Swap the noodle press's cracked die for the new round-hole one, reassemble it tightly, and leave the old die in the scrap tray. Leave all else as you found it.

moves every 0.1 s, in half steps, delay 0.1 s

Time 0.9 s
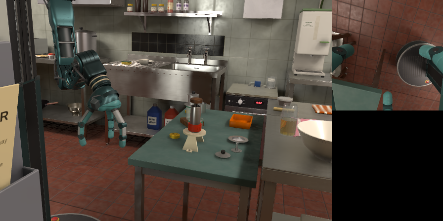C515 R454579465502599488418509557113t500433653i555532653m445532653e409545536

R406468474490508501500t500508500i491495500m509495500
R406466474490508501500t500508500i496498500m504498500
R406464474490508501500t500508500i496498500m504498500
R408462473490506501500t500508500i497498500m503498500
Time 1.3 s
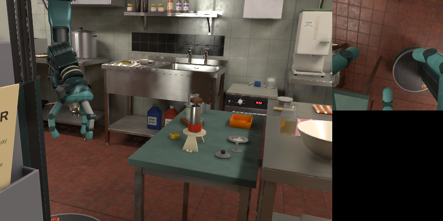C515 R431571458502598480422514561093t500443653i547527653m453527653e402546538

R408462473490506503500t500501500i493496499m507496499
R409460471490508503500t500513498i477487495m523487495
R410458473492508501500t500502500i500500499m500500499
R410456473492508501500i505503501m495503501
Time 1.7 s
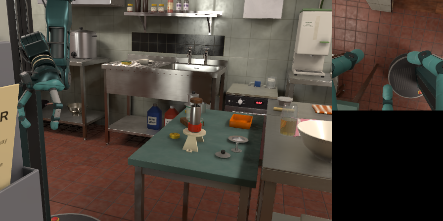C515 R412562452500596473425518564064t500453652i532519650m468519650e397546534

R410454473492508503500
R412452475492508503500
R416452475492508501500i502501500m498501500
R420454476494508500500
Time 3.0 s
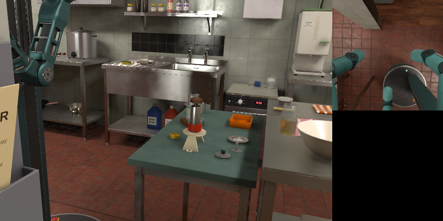C515 R381545443496594465432523570084t500449653i544525653m456525653e385540522

B502500508
B504500518
B506500528
B509500536
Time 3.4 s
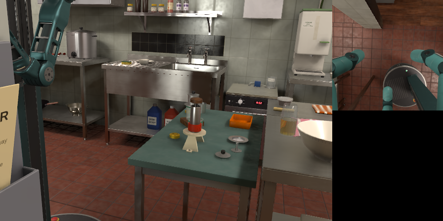C515 R386545443497594465430523567084t500449653i544525653m456525653e389540522

B511500543
B512501550
R502500502 B513501558
R502498502 B515501564
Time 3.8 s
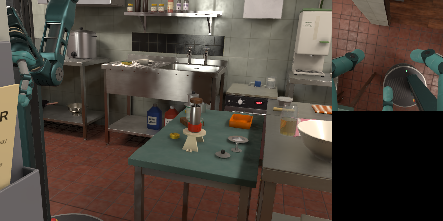C515 R403545445501594465422523559084t500449653i544525653m456525653e396540524

B517501568
B518501573
B519501578
R502500501 B520502581
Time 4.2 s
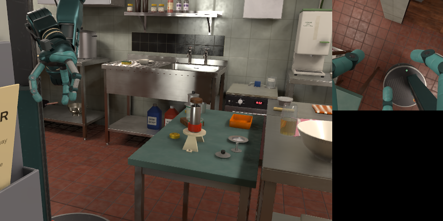C515 R436545455509594466411523540084t500449653i544525653m456525653e413540531

B520502583
B520502584
R499500502 B520502583
B520502583
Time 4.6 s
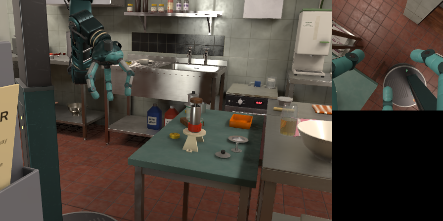C515 R469545474517594469404523516084t500449653i544525653m456525653e428540542

B520502581
B519502578
B518502574
B517501570
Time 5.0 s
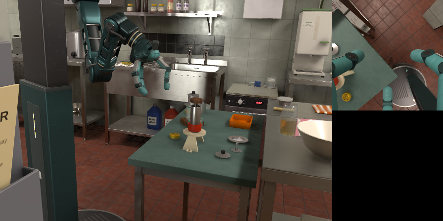C515 R492545497523594473403523496084t500449653i544525653m456525653e436540552

B516501565
B515501560
B513501554
B511501546
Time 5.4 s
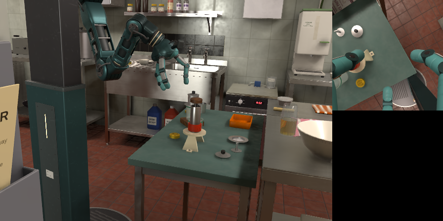C515 R510545524528594479406523475084t500449653i544525653m456525653e444540567

R499500498 B509501538
B507501530
R498498497 B505501522
B503501513
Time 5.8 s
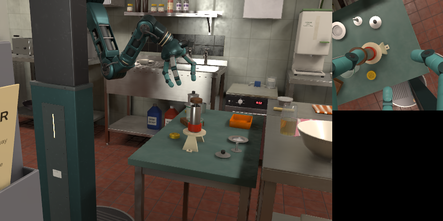C515 R517545538530594482409523465084t500449653i544525653m456525653e446540574

R498500496 B502501504
B506501495
B515500485
B526500473
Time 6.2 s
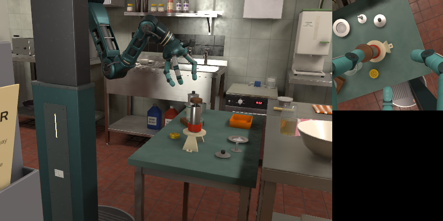C515 R517545540531594483410523464084t500449653i544525653m456525653e447540575

B536499462
B545498453
R503500505 B552498445
B558497440
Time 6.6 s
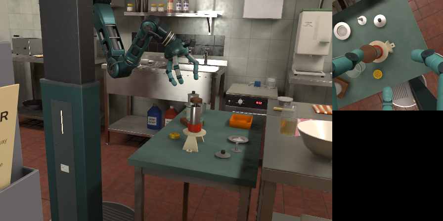C515 R520545544529594479406523474084t500449653i544525653m456525653e454540588

R501500497 B563496434
B567495430
B569495430
R503500503499502501500 B571494430
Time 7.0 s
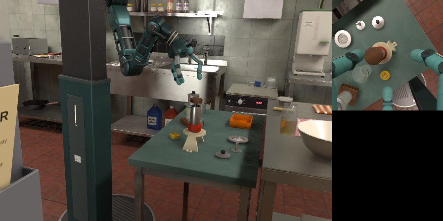C515 R522545547525594475403523490084t500449653i544525653m456525653e464540599

B570494432
R501502498500500500500 B568495435
B563495441
B558496445
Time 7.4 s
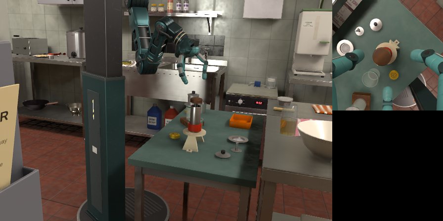C515 R528545552519593470403523510084t500449653i544525653m456525653e481540614

B552496452
B544497460
B535498468
R498500499 B526498478
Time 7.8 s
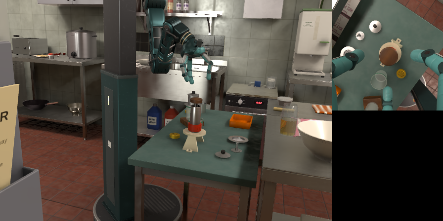C515 R533545554513594467406523526084t500449653i544525653m456525653e497540624

B517498486
B507499495
R496498498
hold
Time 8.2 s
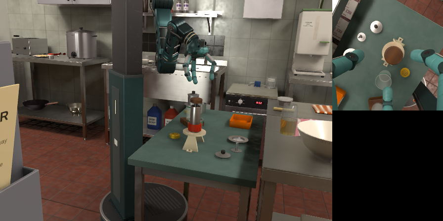C515 R535545555512594467407523529084t500449653i544525653m456525653e501540626

hold
R502500501
hold
hold
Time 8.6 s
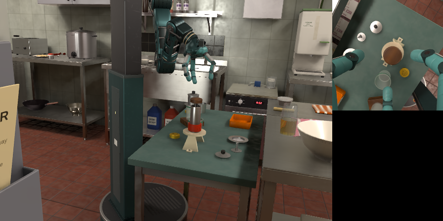C515 R534545555513594467407523529084t500449653i544525653m456525653e501540626

hold
hold
R497512488504502502500t500506500i496498500m504498500
R494524478507504503500t500510500
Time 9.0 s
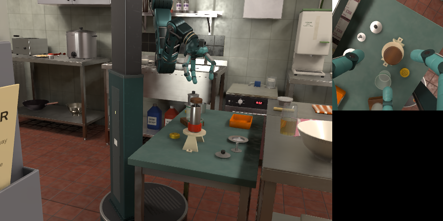C515 R534545554512594467407523529084t500449653i544525653m456525653e501540625

R493540475514504504500t500505500i496497500m504497500
R495552481515502505500t500506500i496497500m504497500
R497550488513500506500i496497500m504497500
R498536495509500504500t500501500i499499500m501499500
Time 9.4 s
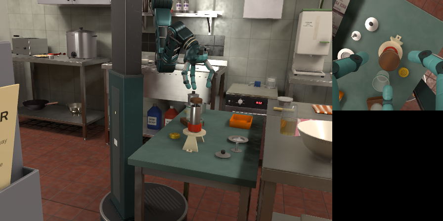C515 R533553550509596475407517533073t500457653i539523653m461523653e501539623

R500518500t500509498i490494498m510494498
Rt500500499i498499500m502499500
hold
R500500500
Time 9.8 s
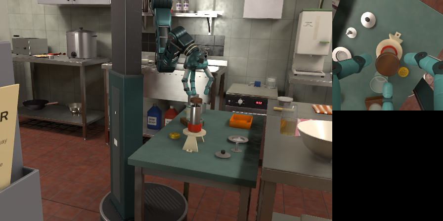C515 R533558550507598479407514534058t500463652i533519652m467519652e501539623

R500504500
R500518500505500502500
R500530500509500504500t500502501i497498500m503498500
R503532499t500504501i495497500m505497500
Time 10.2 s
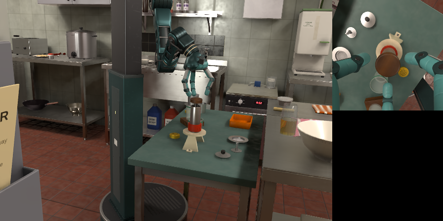C515 R533560550507598480407513534064t500459652i535520653m465520653e501539623

R502528501t500504500
R500518500t500505500i495497500m505497500
Rt500506500i495497500m504497500
R500500500501500498500m504497500
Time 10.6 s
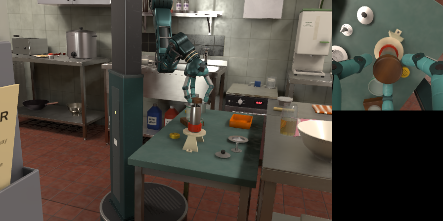C515 R533565550506598483407511534054t500464653i530517653m470517653e501539624

Rt500505500i495497500m505497500
Rt500506500i495497500m501500500
Rt500504498i495497498m505497498
Rt500511496i486492494m515492494
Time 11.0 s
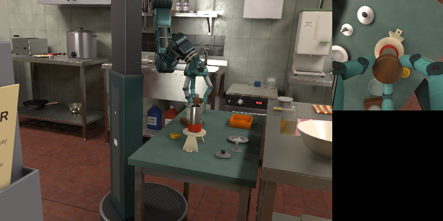C515 R533565550506598484407512534046t500469653i527515653m472516653e501539624

Rt500518492i478487488m524486488
R500498500t500520492i475486487m526485487
R500488500e501490498
R500474500e501476498
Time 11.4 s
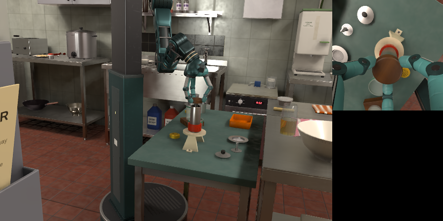C515 R533565550506598484407512534043t500471652i525514652m474515652e501538624

R500466500i476487488e500464500
R500468500e500468500
R500482500e500482500
hold
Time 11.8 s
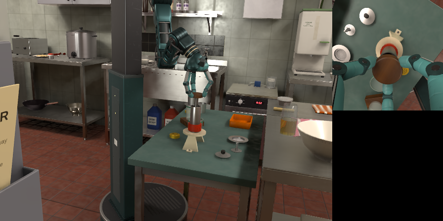C515 R533559550506598484407512534043t500471652i525514652m474515652e501533624

hold
R500476500
R500450500499502502500
R500426500499504502500
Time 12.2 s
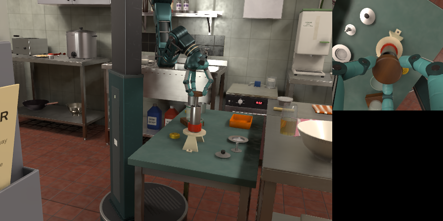C515 R533556550506598483407512534042t500471652i525514652m474515652e501531622

R501416503500506500500
R511424509
R529448519
R551482533500496500500
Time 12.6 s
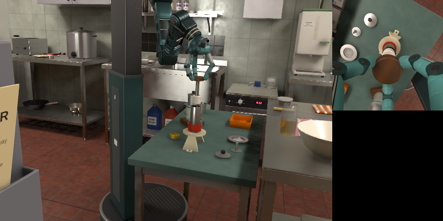C515 R535540551505598483408511537042t500471652i525514652m474515652e504528616

R569512546500494500500
R575538553500494500500
R575552553500494500500
R567566547
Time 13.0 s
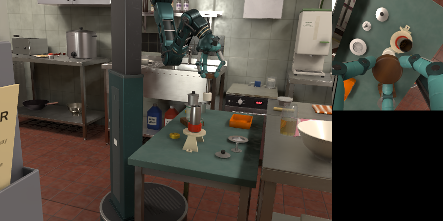C515 R549544560506598483406511533042t500471652i525514652m474515652e510532625

R556578538
R542588529501502498500
R533594523501506498500
R523596517500506500500i476488488
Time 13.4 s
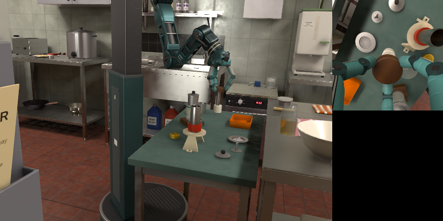C515 R560561568506599484407511534042t500471652i525514652m474515652e510536635

R513594510498506499500i476488488
R505576504498506499500i476488488
R501554503i476488488
R500526500i476488488
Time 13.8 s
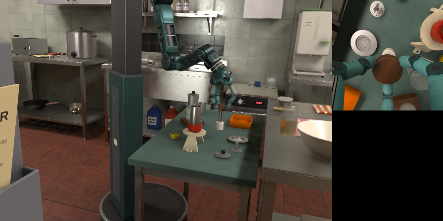C515 R563578570505599484408511538042t500471652i525514652m474515652e508538640

Ri476488488
Ri476488488
R500498500500502500500i476488488
Ri476488488
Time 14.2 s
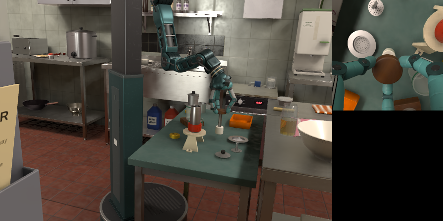C515 R563582570505598483408511538042t500471652i525514652m474515652e508538641

Ri476488488
Ri476488488
Ri476488488
Ri476488488
R502498501i475488488
Ri475488488
Ri475488488
